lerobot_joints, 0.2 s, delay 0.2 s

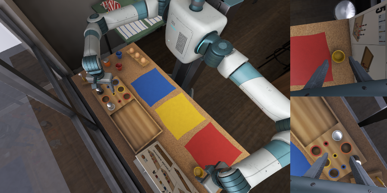R joints 86 14 -79 86 85 -99 18, 636 -3 146, 1 0 -100, 80 -60 0, 70. L joints 84 94 -86 99 -90 88 -76, 415 672 108, 0 0 -100, 99 14 0, 66. Torso joints 664. Base. Camera 629 463 892, -22 -37 -91, -86 52 -1
{"right_j1.pos": 85.9, "right_j2.pos": 13.9, "right_j3.pos": -79.4, "right_j4.pos": 86.0, "right_j5.pos": 84.8, "right_j6.pos": -98.9, "right_j7.pos": 18.0, "right_grip.pos": 55, "left_j1.pos": 83.6, "left_j2.pos": 94.1, "left_j3.pos": -85.7, "left_j4.pos": 99.3, "left_j5.pos": -89.8, "left_j6.pos": 87.6, "left_j7.pos": -76.5, "left_grip.pos": 52, "t1.pos": 664.4, "forward.pos": 0.0, "left.pos": 0.0, "turn_left.pos": 0.0}

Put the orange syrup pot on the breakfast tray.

{"right_j1.pos": 85.2, "right_j2.pos": 29.1, "right_j3.pos": -78.7, "right_j4.pos": 103.3, "right_j5.pos": 87.5, "right_j6.pos": -99.3, "right_j7.pos": 20.8, "right_grip.pos": 55, "left_j1.pos": 83.6, "left_j2.pos": 94.1, "left_j3.pos": -85.6, "left_j4.pos": 99.2, "left_j5.pos": -89.8, "left_j6.pos": 87.6, "left_j7.pos": -76.6, "left_grip.pos": 52, "t1.pos": 663.7, "forward.pos": 0.1, "left.pos": -0.1, "turn_left.pos": 0.0}
